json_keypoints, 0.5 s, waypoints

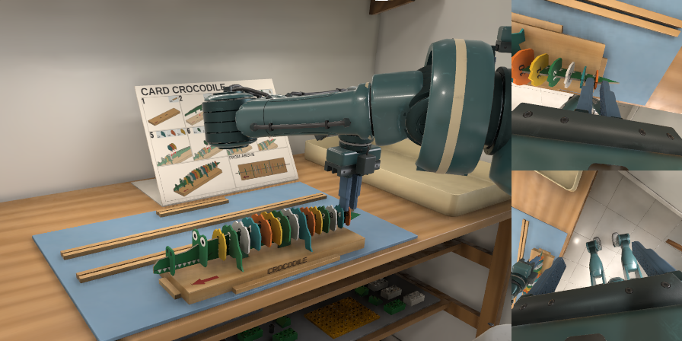R 415 39 329, 0 0 -100, 0 -100 0, 110. L 322 342 87, 0 1 -100, 75 -66 -1, 12. Base. Camera -684 311 469, 93 21 -31, 24 -97 4
{"right": {"points": [414.9, 38.7, 449.4, 414.9, 103.8, 329.4, 414.8, -26.2, 329.3]}, "left": {"points": [322.1, 340.4, 206.6, 334.6, 330.9, 86.5, 310.2, 352.4, 86.7]}, "base": [0.0, 0.0, 0.000]}

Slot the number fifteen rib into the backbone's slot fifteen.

{"right": {"points": [414.8, 38.7, 449.4, 414.9, 103.7, 329.5, 414.8, -26.3, 329.4]}, "left": {"points": [313.6, 331.4, 290.8, 336.8, 312.7, 170.7, 291.4, 352.7, 170.9]}}
